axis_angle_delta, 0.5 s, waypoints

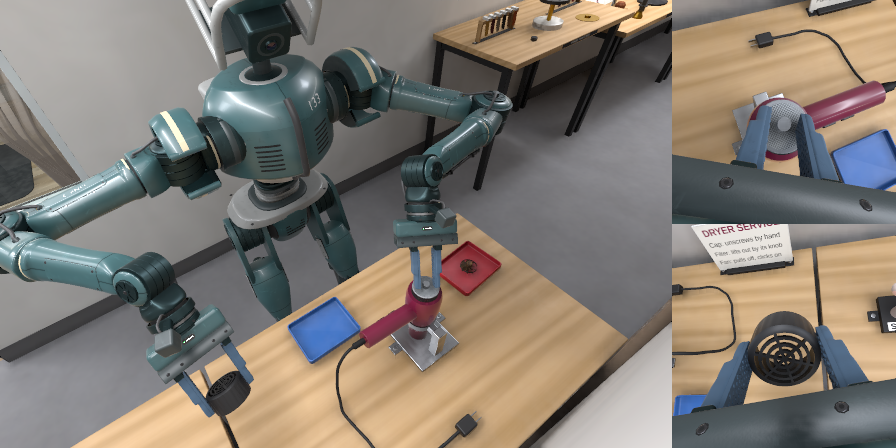R 472 -340 237, 64 10 -77, 14 -99 -2, 59. L 491 57 204, 52 -33 -79, -53 -85 0, 25. Base. Camera 765 -289 812, -60 35 -72, 56 82 -7

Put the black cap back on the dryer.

right position: 0.1 2.0 0.2; rotation: -0.35 0.61 0.71 2.8; gripper: 4.9
left position: 0.0 0.2 1.9; rotation: 0.54 0.84 -0.07 0.2; gripper: 7.0
base: 0.0 0.0 0.0
